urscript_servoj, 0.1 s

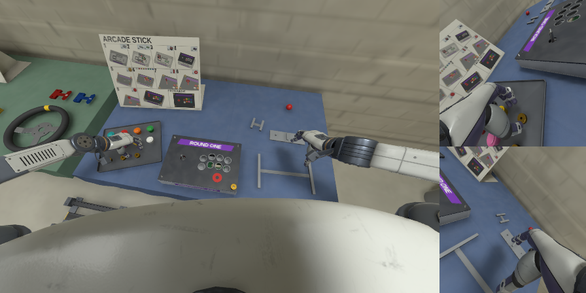R joints 55 89 -95 131 21 -39 68, 381 -335 163, 0 0 -100, 99 14 0, 95, tips 15 -9 124, 23 101 126, 6 102 126, -10 40 66, -21 39 60. L joints 49 72 -89 90 111 -20 -50, 468 380 56, 0 -1 -100, -74 67 0, 37, tips 15 -21 125, 23 -73 125, 6 -73 126, -10 -40 67, -22 -39 60. Torso joints 776. Base. Head -3 62. Camera 115 -3 728, 47 -2 -88, -5 -100 0
servoj([0.9603, 1.5609, -1.6666, 2.2918, 0.3660, -0.6737, 1.1925]) # right
rq_move(3) # right
set_thumb([0.015, -0.009, 0.124]) # right
set_index([0.023, 0.101, 0.126]) # right
set_middle([0.006, 0.102, 0.126]) # right
set_ring([-0.010, 0.040, 0.066]) # right
set_little([-0.021, 0.039, 0.060]) # right
servoj([0.8504, 1.2505, -1.5611, 1.5638, 1.9399, -0.3430, -0.8641]) # left
rq_move(155) # left
set_thumb([0.015, -0.021, 0.125]) # left
set_index([0.023, -0.073, 0.125]) # left
set_middle([0.006, -0.073, 0.126]) # left
set_ring([-0.010, -0.040, 0.067]) # left
set_little([-0.022, -0.039, 0.060]) # left
set_torso([0.776])
set_base([0.000, 0.000, 0.0000])
set_head([-0.0504, 1.0805])

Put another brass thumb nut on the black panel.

set_thumb([0.015, -0.008, 0.125]) # right
set_index([0.023, 0.102, 0.126]) # right
servoj([0.8375, 1.2399, -1.5570, 1.5513, 1.9446, -0.3329, -0.8773]) # left
set_middle([0.006, -0.073, 0.125]) # left
set_ring([-0.010, -0.040, 0.066]) # left
set_little([-0.021, -0.039, 0.060]) # left
